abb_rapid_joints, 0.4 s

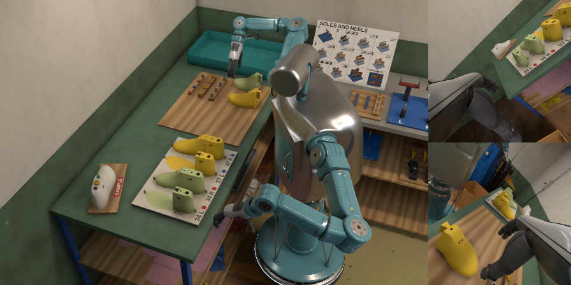R joints 77 132 -77 97 144 -82 -92, 193 -569 992, 1 1 -100, 61 79 2, 79, tips 15 -1 125, 21 94 125, 4 94 126. L joints 32 80 -3 121 89 -74 4, 450 350 997, 0 0 -100, -87 50 0, 96, tips 15 12 123, 21 -106 124, 4 -106 125. Torso joints 235. Base. Camera 705 1260 2246, -15 -72 -67, -97 23 -3
T_ROB_R: MoveAbsJ [76.5,132.0,-77.3,96.6,143.8,-82.1,-92.3], vmax, fine, tool0;
T_ROB_R: g_MoveTo 79.5;
T_ROB_R: Set_thumb [15.0,-0.6,124.6];
T_ROB_R: Set_index [20.9,94.0,125.2];
T_ROB_R: Set_middle [3.9,93.6,125.7];
T_ROB_L: MoveAbsJ [32.3,79.5,-2.9,121.5,89.0,-74.0,3.9], vmax, fine, tool0;
T_ROB_L: g_MoveTo 96.0;
T_ROB_L: Set_thumb [15.2,12.0,123.1];
T_ROB_L: Set_index [21.2,-105.7,124.2];
T_ROB_L: Set_middle [4.1,-106.2,125.3];
Set_torso [235.2];
Set_base [0.0,0.0,0.0];

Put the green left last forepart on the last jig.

T_ROB_R: MoveAbsJ [78.3,131.4,-84.1,76.8,142.6,-94.3,-108.3], vmax, fine, tool0;
T_ROB_R: g_MoveTo 79.6;
T_ROB_R: Set_thumb [15.2,0.0,124.6];
T_ROB_R: Set_index [20.9,94.0,126.0];
T_ROB_R: Set_middle [3.9,93.8,125.7];
T_ROB_L: MoveAbsJ [32.5,79.5,-3.1,121.5,88.9,-74.1,4.0], vmax, fine, tool0;
T_ROB_L: Set_thumb [15.2,11.9,123.1];
T_ROB_L: Set_index [21.2,-105.6,124.3];
T_ROB_L: Set_middle [4.1,-106.1,125.3];
